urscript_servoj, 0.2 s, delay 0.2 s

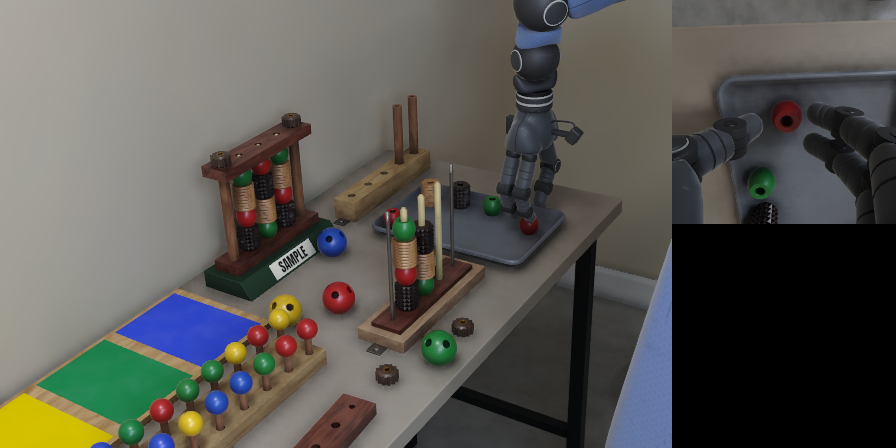R joints 126 58 -130 126 -73 10 60, 601 -373 59, 0 0 -100, -5 100 0, 37, tips 0 -31 177, 15 29 178, -15 29 178. Torso joints 519. Base. Camera -247 945 840, 63 -62 -46, -73 -68 -7
servoj([2.2013, 1.0123, -2.2609, 2.1968, -1.2763, 0.1691, 1.0497])
rq_move(193)
set_thumb([0.000, -0.031, 0.177])
set_index([0.015, 0.029, 0.178])
set_middle([-0.015, 0.029, 0.178])
set_torso([0.519])
set_base([0.000, 0.000, 0.0000])

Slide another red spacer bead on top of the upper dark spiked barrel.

servoj([2.1668, 1.0158, -2.2629, 2.1931, -1.2533, 0.1338, 1.0463])
rq_move(192)
set_thumb([0.000, -0.030, 0.177])
set_base([0.000, 0.000, 0.0001])
